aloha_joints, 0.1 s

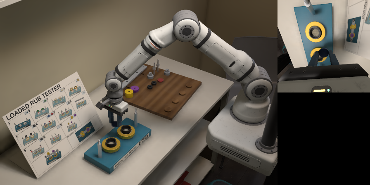R joints -36 45 93 -1 42 -53, 537 342 127, 1 -1 -100, 100 0 1, 35. Torso joints 537. Base. Camera -286 1307 1203, 47 -66 -58, -81 -59 1
[-0.625, 0.791, 1.620, -0.013, 0.727, -0.933, 0.32, 0.537, 0.000, 0.000, 0.000]

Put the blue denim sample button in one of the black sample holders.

[-0.707, 0.811, 1.564, -0.007, 0.764, -0.856, 0.23, 0.537, 0.000, 0.000, 0.000]
